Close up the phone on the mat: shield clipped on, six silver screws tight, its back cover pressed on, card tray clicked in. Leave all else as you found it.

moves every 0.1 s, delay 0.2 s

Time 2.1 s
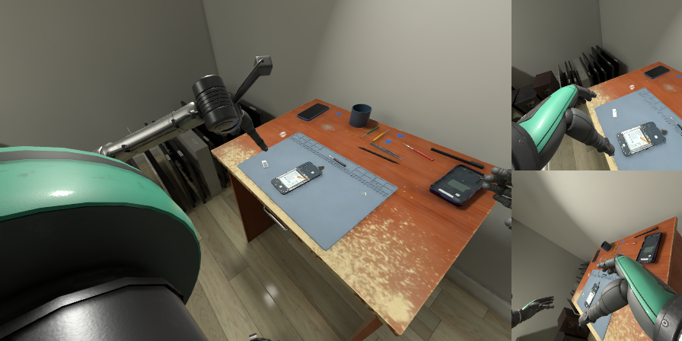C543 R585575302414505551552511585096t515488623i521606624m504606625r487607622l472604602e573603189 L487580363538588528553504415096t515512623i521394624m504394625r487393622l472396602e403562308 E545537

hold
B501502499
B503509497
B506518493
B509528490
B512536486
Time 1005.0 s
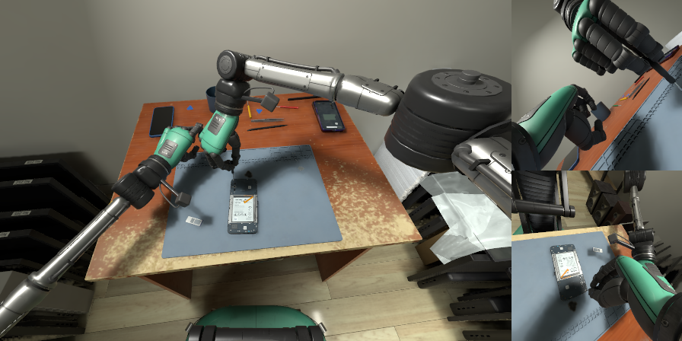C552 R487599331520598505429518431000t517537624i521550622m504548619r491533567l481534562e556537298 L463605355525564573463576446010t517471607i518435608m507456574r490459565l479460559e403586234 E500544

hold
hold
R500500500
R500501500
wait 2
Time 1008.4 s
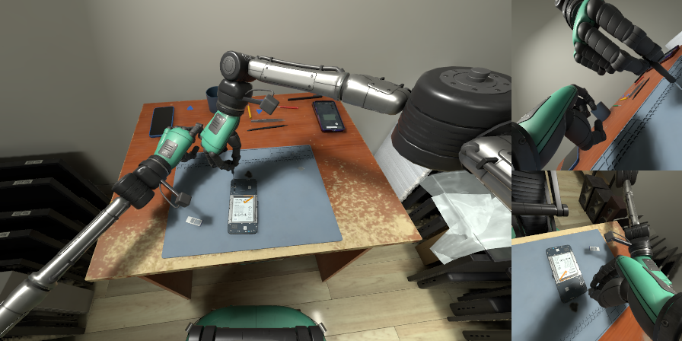C552 R487599331520598503424518438000t517537624i521550622m504548619r491533567l481534562e558536298 L463605355525564573463576446010t517471607i518435608m507456574r490459565l479460559e403586234 E500544

R499500500
hold
hold
hold
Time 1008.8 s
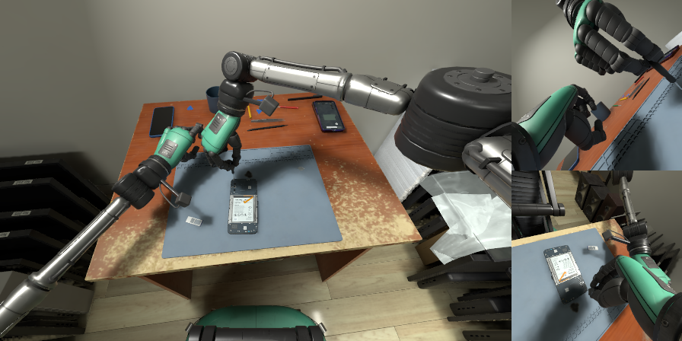C552 R487599331520598502421518441000t517537624i521550622m504548619r491533567l481534562e559536298 L463605355525564573463576446010t517471607i518435608m507456574r490459565l479460559e403586234 E500544

R500499499500501500500
hold
R501498500500498500500
R501498500500492500500
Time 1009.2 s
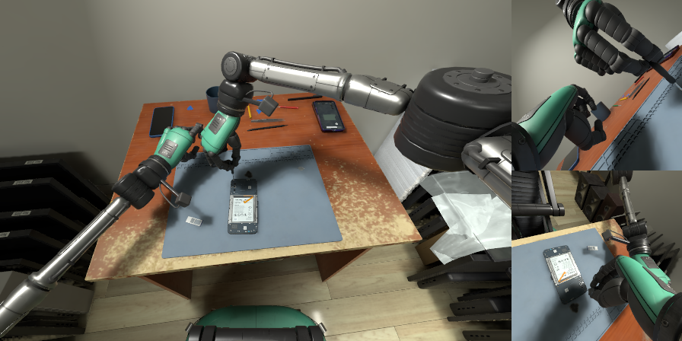C552 R487599331521598502421518442000t517537624i521550622m504548619r491533567l481534562e559536298 L463605355525564573463576446010t517471607i518435608m507456574r490459565l479460559e403586234 E500544

R501498500500483500500
R500499499500474500500
R501499499500463500500e472497498
R501500499500456500500
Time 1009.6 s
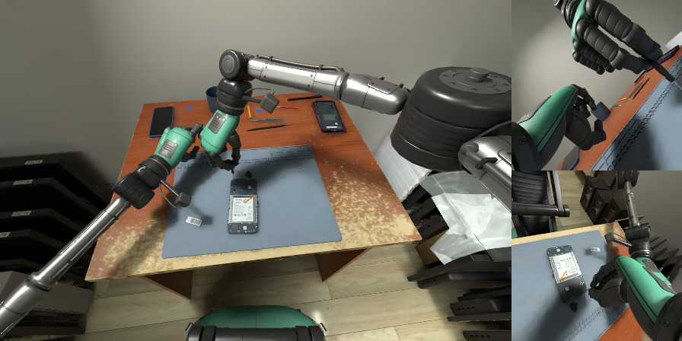C552 R487599331520598505431518430000t517537624i521550622m504548619r491533567l481534562e554536298 L463605355525564573463576446010t517471607i518435608m507456574r490459565l479460559e403586234 E500544

R502499499500459500500
R501500499500467500500
hold
R501501500500496500500
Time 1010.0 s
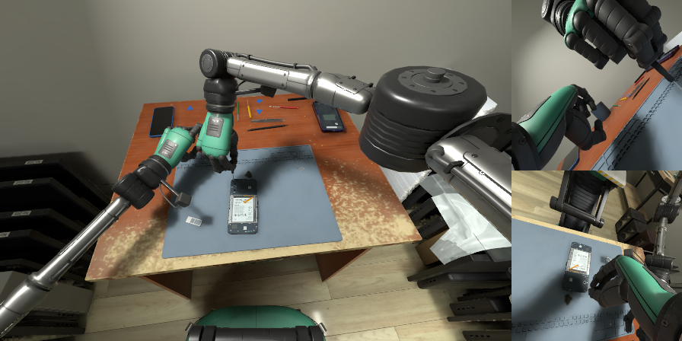C552 R487599332514598515478517404000t517537624i521550622m504548619r491533567l481534562e544536297 L463605355525564573463576446010t517471607i518435608m507456574r490459565l479460559e403586234 E500544

R500501500500505500500
R500501500500507500500
hold
R500500500
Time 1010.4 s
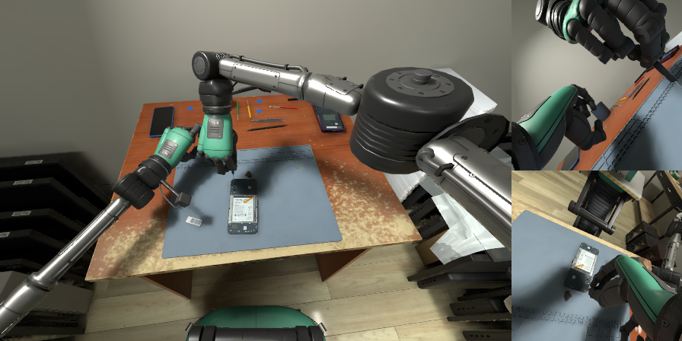C552 R487599332513598515483517403000t517537624i521550622m504548619r491533567l481534562e543536297 L463605356525564573463576446010t517471607i518435608m507456574r490459565l479460559e403586234 E500544

hold
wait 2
R500500500500502500500
R500500500500504500500
hold
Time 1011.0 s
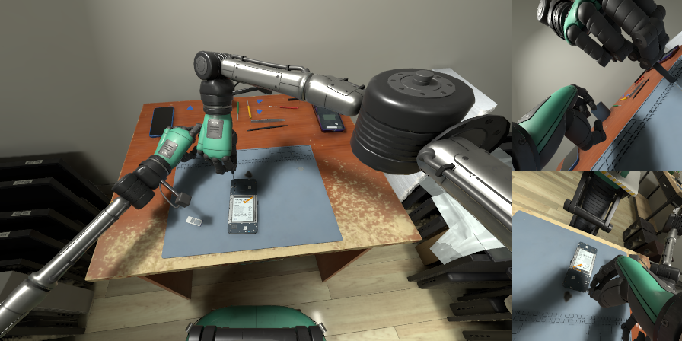C552 R487599332513598515481518403000t517537624i521550622m504548619r491533567l481534562e544536297 L463605355525564573463576446010t517471607i518435608m507456574r490459565l479460559e403586234 E500544

hold
R500500500500502500500
R500500500500504500500
Re503497501
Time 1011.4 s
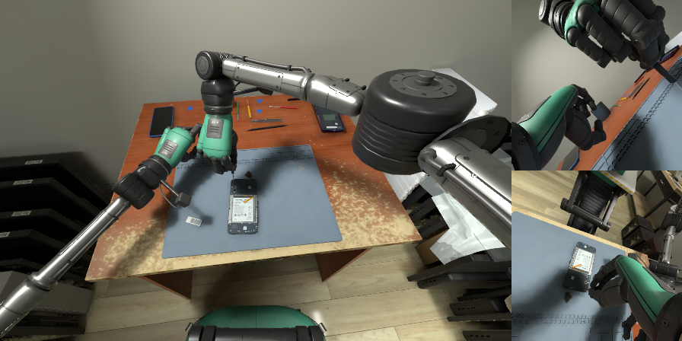C552 R487599332514598514477517404000t517537624i521550622m504548619r491533567l481534562e544536297 L463605355525564573463576446010t517471607i518435608m507456574r490459565l479460559e403586234 E500544

hold
hold
hold
hold
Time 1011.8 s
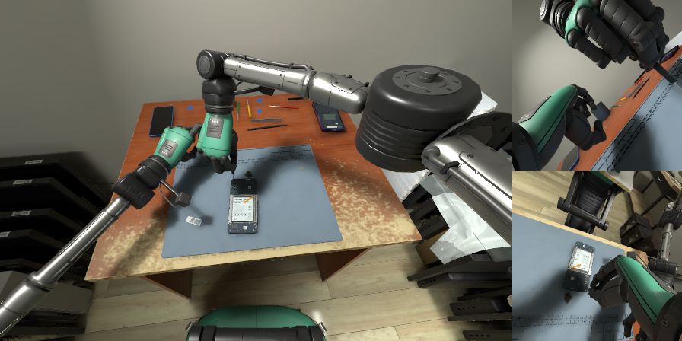C552 R487599332514598514474517405000t517537624i521550622m504548619r491533567l481534562e545535297 L463605355525564573463576446010t517471607i518435608m507456574r490459565l479460559e403586234 E500544

R500500499500502500500
R500500499500504500500
hold
hold
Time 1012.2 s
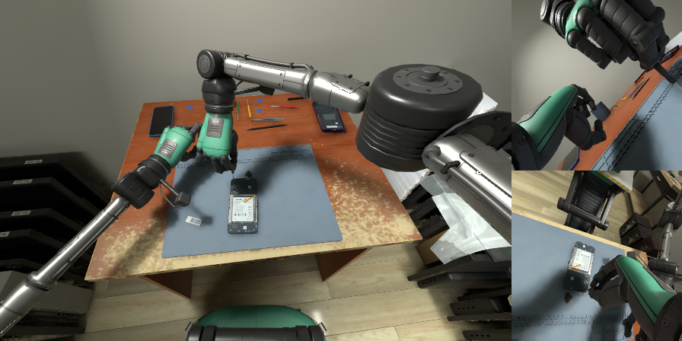C553 R487599331515598514472517405000t517537624i521550622m504548619r491533567l481534562e545535297 L463604355525564573463576446010t517471607i518435608m507456574r490459565l479460559e403586234 E500544

R500500500500502500500
R499499500500504500500
hold
R500500499
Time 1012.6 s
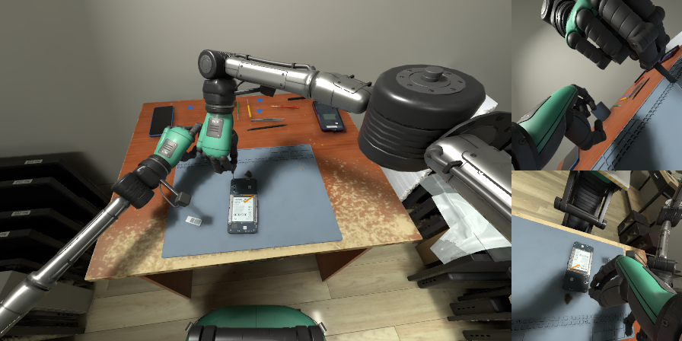C553 R487599331515598513468518407000t517537624i521550622m504548619r491533567l481534562e546535297 L463604355525564573463576446010t517471607i518435608m507456574r490459565l479460559e403586234 E500544

hold
hold
hold
R500499501500502500500
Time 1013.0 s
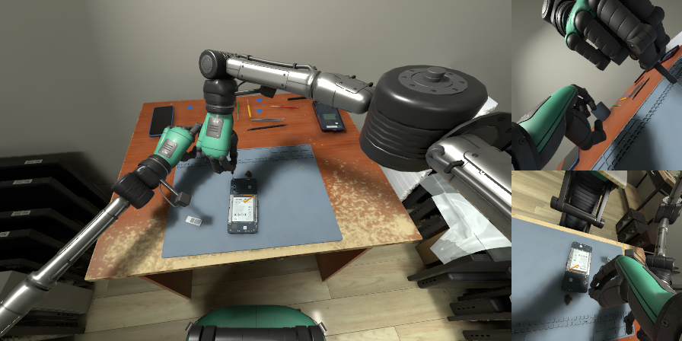C553 R487599331515598513467517407000t517537624i521550622m504548619r491533567l481534562e546536297 L463604355525564573463576446010t517471607i518435608m507456574r490459565l479460559e403586233 E500544

R500499501500504500500
hold
hold
hold
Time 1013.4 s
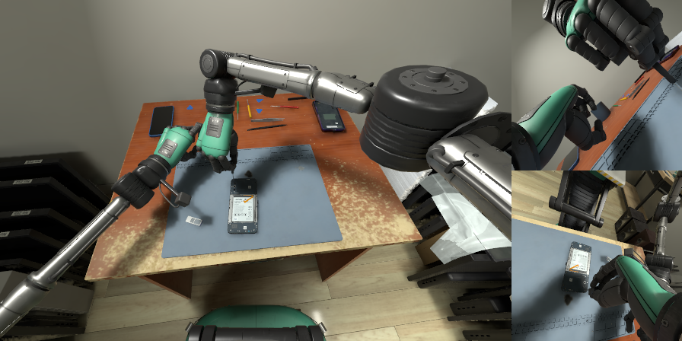C553 R487599331516598513464517408000t517537624i521550622m504548619r491533567l481534562e547536297 L463604355525564573463576446010t517471607i518435608m507456574r490459565l479460559e403586234 E500544

hold
R500500500
R500501500
hold
hold
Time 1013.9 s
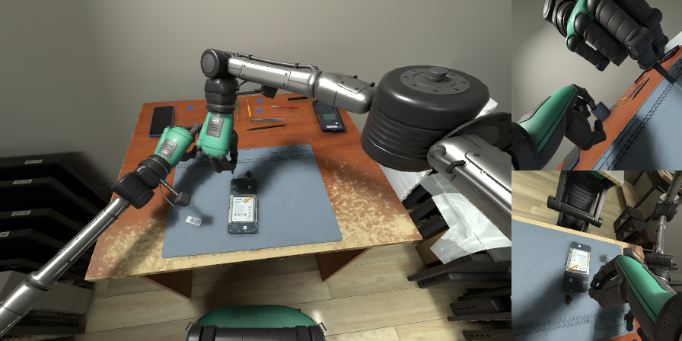C553 R487599331516598512464517408000t517537624i521550622m504548619r491533567l481534562e547536297 L463604355525564573463576446010t517471607i518435608m507456574r490459565l479460559e403586234 E500544

hold
R501501500
hold
R501501500500501500500
R500501499500504500500
